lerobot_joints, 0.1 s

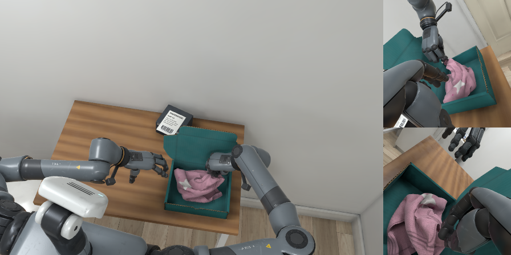R joints 55 82 -65 103 128 -50 -76, 541 -250 110, 15 8 -99, 3 100 9, 0, tips 12 48 115, 23 38 116, 6 44 75, -13 40 66. L joints 39 52 -55 135 46 -56 23, 437 -34 161, 7 -15 -99, -46 87 -17, 96, tips 17 13 122, 29 -105 124, 6 -107 125, -18 -107 121. Torso joints 638. Base. Camera -161 -246 1323, 59 8 -81, 24 -97 8
{"right_j1.pos": 55.4, "right_j2.pos": 82.4, "right_j3.pos": -65.5, "right_j4.pos": 103.3, "right_j5.pos": 127.8, "right_j6.pos": -50.4, "right_j7.pos": -75.8, "right_grip.pos": 0, "right_thumb_x.pos": 11.6, "right_thumb_y.pos": 47.7, "right_thumb_z.pos": 114.7, "right_index_x.pos": 22.8, "right_index_y.pos": 37.5, "right_index_z.pos": 115.6, "right_middle_x.pos": 5.6, "right_middle_y.pos": 43.9, "right_middle_z.pos": 74.7, "right_ring_x.pos": -13.1, "right_ring_y.pos": 40.4, "right_ring_z.pos": 66.4, "left_j1.pos": 39.1, "left_j2.pos": 51.7, "left_j3.pos": -55.1, "left_j4.pos": 135.5, "left_j5.pos": 46.3, "left_j6.pos": -56.0, "left_j7.pos": 22.8, "left_grip.pos": 100, "left_thumb_x.pos": 17.3, "left_thumb_y.pos": 12.8, "left_thumb_z.pos": 121.9, "left_index_x.pos": 28.9, "left_index_y.pos": -104.7, "left_index_z.pos": 123.9, "left_middle_x.pos": 5.6, "left_middle_y.pos": -106.6, "left_middle_z.pos": 124.9, "left_ring_x.pos": -18.0, "left_ring_y.pos": -107.0, "left_ring_z.pos": 120.9, "t1.pos": 637.6, "forward.pos": 0.0, "left.pos": 0.0, "turn_left.pos": 0.0}

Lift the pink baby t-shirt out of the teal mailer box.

{"right_j1.pos": 55.4, "right_j2.pos": 82.3, "right_j3.pos": -65.5, "right_j4.pos": 103.2, "right_j5.pos": 127.8, "right_j6.pos": -50.3, "right_j7.pos": -75.9, "right_grip.pos": 46, "right_thumb_x.pos": 27.6, "right_thumb_y.pos": 11.7, "right_thumb_z.pos": 121.7, "right_index_x.pos": 27.9, "right_index_y.pos": 100.2, "right_index_z.pos": 124.3, "right_middle_x.pos": 5.6, "right_middle_y.pos": 43.9, "right_middle_z.pos": 75.4, "right_ring_x.pos": -13.3, "right_ring_y.pos": 41.2, "right_ring_z.pos": 66.4, "left_j1.pos": 47.5, "left_j2.pos": 57.6, "left_j3.pos": -63.4, "left_j4.pos": 135.8, "left_j5.pos": 46.5, "left_j6.pos": -48.7, "left_j7.pos": 29.0, "left_grip.pos": 100, "left_thumb_x.pos": 17.1, "left_thumb_y.pos": 13.0, "left_thumb_z.pos": 122.1, "left_index_x.pos": 29.5, "left_index_y.pos": -106.1, "left_index_z.pos": 123.8, "left_middle_x.pos": 5.6, "left_middle_y.pos": -106.8, "left_middle_z.pos": 124.9, "left_ring_x.pos": -17.9, "left_ring_y.pos": -107.2, "left_ring_z.pos": 120.8, "t1.pos": 638.1, "forward.pos": 0.0, "left.pos": 0.0, "turn_left.pos": 0.0}
